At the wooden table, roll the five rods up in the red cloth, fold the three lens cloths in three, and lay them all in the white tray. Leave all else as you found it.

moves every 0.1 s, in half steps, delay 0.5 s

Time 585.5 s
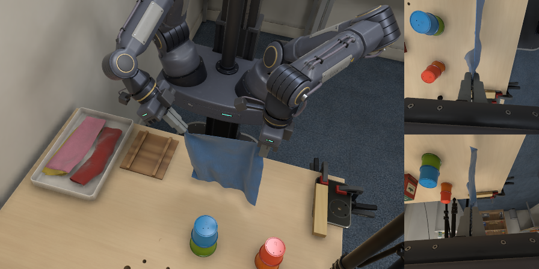C549 R504677407567571479529500596002e496602483 L554678391498600500529501596002e615616442

hold
hold
hold
hold
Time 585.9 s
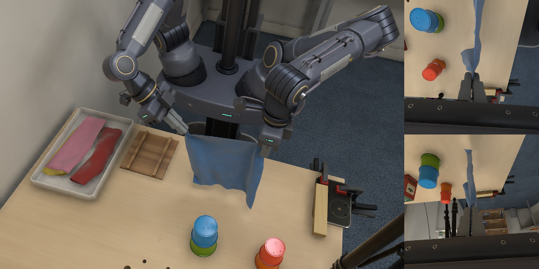C549 R504677407567571479529500596002e496602482 L555678391500600499530501596002e615615442

hold
hold
hold
hold
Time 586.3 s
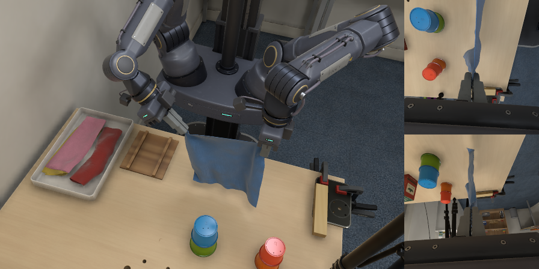C549 R504677407567571479529500596002e496602482 L555677391500600499530501596002e615615442

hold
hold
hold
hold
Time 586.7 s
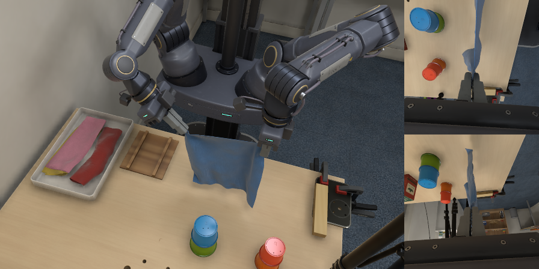C549 R504677407567571479529500596002e496602482 L555677391500600499530501596002e615615442

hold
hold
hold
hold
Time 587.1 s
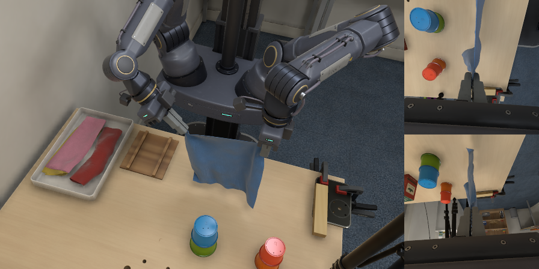C549 R504677407567571479529500596002e496602482 L555677391500600499530501596002e615615442

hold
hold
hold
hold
